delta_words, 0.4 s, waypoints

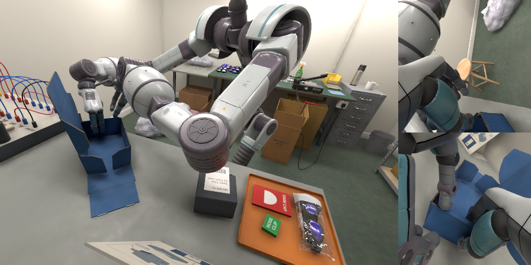R -409 441 709, -1 100 -1, 44 -1 -90, 5, tips 20 46 152, 30 71 155, 6 72 154. L -351 383 772, -39 90 -19, 39 -3 -92, 39, tips 19 -29 152, 30 -88 155, 6 -89 154. Base. Camera 491, 5 51 86, 100 -9 0

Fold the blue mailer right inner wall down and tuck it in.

R left 2 down 1 tipaway 0 close 5t505509498i500495498m500496498 L left 2 down 6 near 3 tipaway 3 open 1t521501501i500500499m500501499 B500500500
